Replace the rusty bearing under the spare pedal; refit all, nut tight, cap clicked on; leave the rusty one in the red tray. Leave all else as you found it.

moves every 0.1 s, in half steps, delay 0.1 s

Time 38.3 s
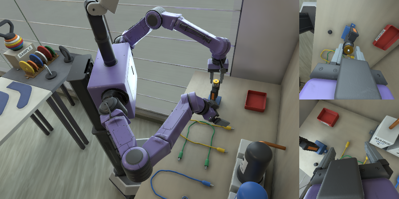C546 R555706407568571516523500403094e466663331 L559703462500600499599500483038e490625503

L498502499503568500500
L500502500500606500500
L500502500500630500500
L500504503500638500500e523518541
L500502500500640500500
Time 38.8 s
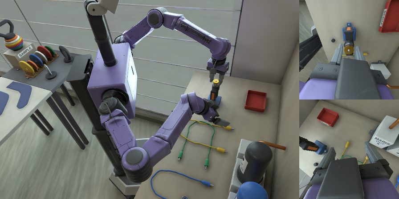C546 R555706407568571517523500403094e466663331 L559704462500600500566500425038e493627508

L500502500500640500500
L500500500500642500500
L500500500500642500500e521528537
L499500502500642500500
L500500500500640500500
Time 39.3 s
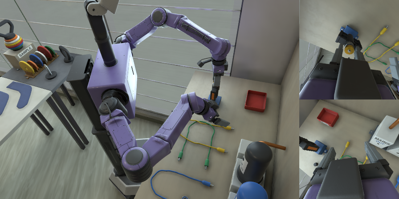C546 R555706407568571517523500403094e466664331 L559704461500600500471500404038e497632516

L502500501500640500500
L500500500500640500500e521534528
L500498500500642500500
L500500500500642500500
L502500501500642500500e517538523
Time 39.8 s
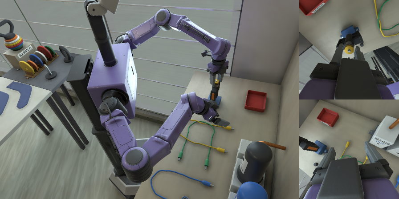C546 R555706407568571517523500403094e466663331 L559704461500600500404500473038e501638521

L500500500500640500500
L500500500500640500500
L500500500500640500500e514542517
L499500502500642500500
L500500503500642500500
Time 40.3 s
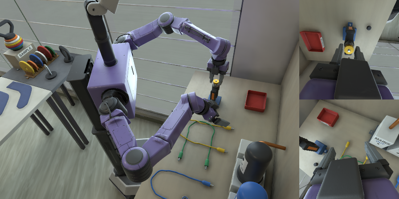C546 R555706407568571517523500403094e466663331 L559704461500600500425500567038e504646525

L502500501500642500500e509538511
L500500500500642500500
L500500500500642500500e509542508
L500500500500640500500
L500500500500640500500
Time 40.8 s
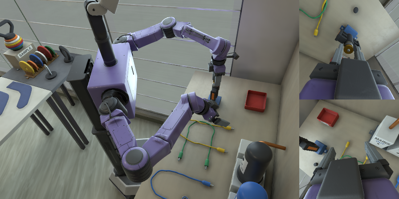C546 R555706407568571517523500403094e466663331 L559704462500600500517500599038e506654526

L500500500500616500500e505534504
L500500500500574500500
L499500502500536500500
hold
L500500500500502500472
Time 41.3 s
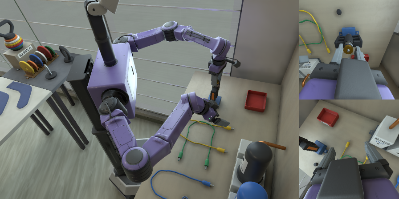C546 R555706407568571517523500403094e466663331 L559704462500600500564500577038e507658527

hold
hold
hold
L503498503501476498500
L503498503501434498500
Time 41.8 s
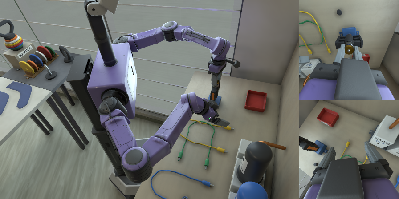C546 R555706407569571517523500403094e466663331 L559704461500600500562500578028e507658526

L503496503501392498500e493472502
L503496503501368498500
L503494503501360498500
L503494503501358498500
L503494503501356498500e488458492
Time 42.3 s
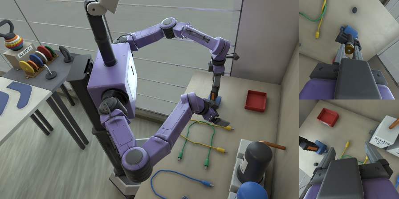C546 R555706407568571517523500403094e466663331 L559704461500600500483500599028e506651526

L502494504501356498500
L502494504501354498500
L502494504501356498500e486458485
L502494504500356500500
L502494504500356500500
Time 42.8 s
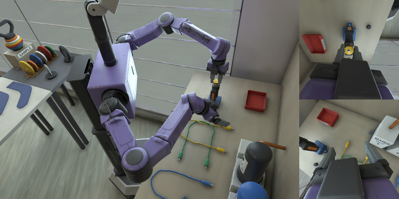C546 R555706406568571517523500403094e466663331 L559704461500600500408500539028e503643524

L502494504500354500500e486462480
L502494504502354501500
L502494504502356501500
L502494504502356501500e480464475
L502494504500356500500
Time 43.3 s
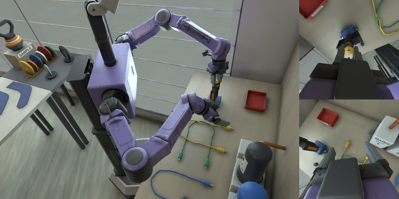C546 R555706406568571517523500403094e466663331 L559704461500600500418500443028e500636519

L500494506500356500500
L500494506500356500500e480468467
L499494504500356500500
L500494503500354500500e480476467
L500494503500356500500
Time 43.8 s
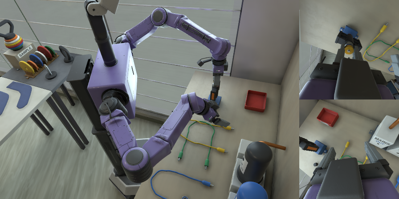C546 R555706406568571517523500403094e466663331 L559704461500600500505500400028e496629513

L500494503500356500500
L500494503500356500500
L500494503500356500500e479482463
L500494503500358500500
L500494503501382498500
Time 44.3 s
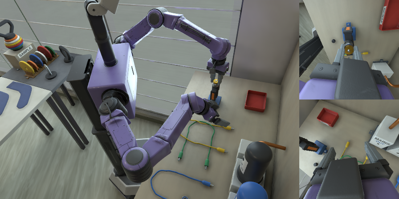C546 R555706406568571517523500403094e466663331 L559704461500600500588500452028e491626506

L500494503501424498500
hold
hold
hold
hold
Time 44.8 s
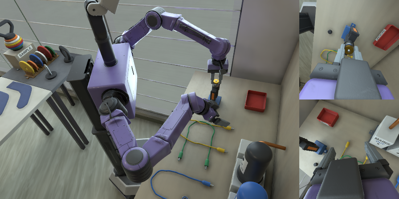C546 R555706407568571517523500403094e466663331 L559704461500600500599500483028e490625503

L500494503500500500510
hold
hold
hold
L500502500502508501500
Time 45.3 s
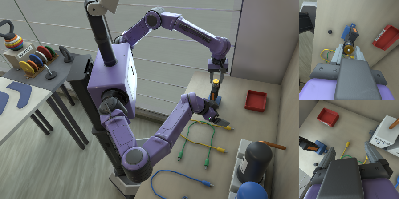C546 R555706407568571517523500403094e466663331 L559703462500600500599500483038e490624503

L500502500502546501500
L500502500500586500500
L500502500500618500500e520512535
L500504500500632500500
L500504500500636500500
